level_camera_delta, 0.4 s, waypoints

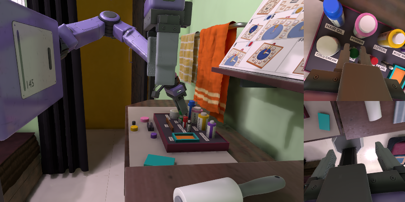R 14 35 337, 0 100 0, 14 0 -99, 94. L 143 238 794, 44 88 16, 34 1 -94, 23. Base. Camera 333, 1 25 97, 100 -4 0

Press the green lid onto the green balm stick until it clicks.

R500500499 L501507500500499500477 B500500499
